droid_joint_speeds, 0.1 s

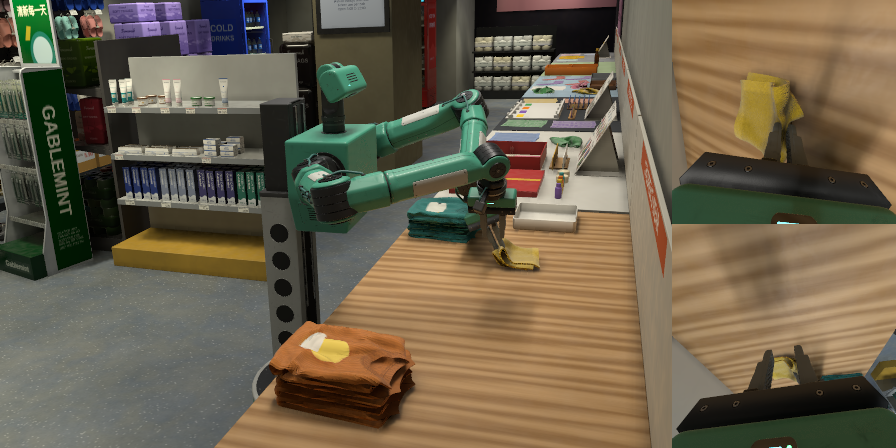R joints 107 64 -95 91 -65 89 -61, 595 -379 184, 1 36 -93, -100 1 -1, 30. L joints 112 0 -117 95 -96 64 7, 582 -99 51, 41 0 -91, -91 0 -41, 8. Torso joints 503. Base. Camera 765 -2019 727, -32 90 -30, 95 32 -5

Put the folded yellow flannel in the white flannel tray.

[0.00, 0.00, 0.00, 0.00, 0.00, 0.00, 0.00, 0.72, 0.00, 0.09, 0.17, -0.27, 0.39, 0.13, -0.53, 0.96, 0.000, 0.000, 0.000, 0.00]
